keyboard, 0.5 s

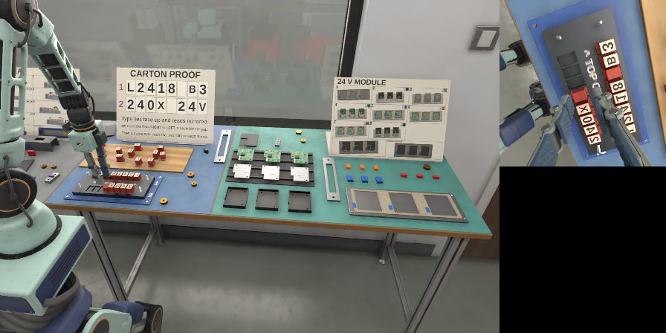R -501 676 892, 1 100 1, 16 -1 99, 31. Base. Camera 746, -1 59 81, 100 2 0

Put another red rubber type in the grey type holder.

> a6 f1 w95 i1 e42
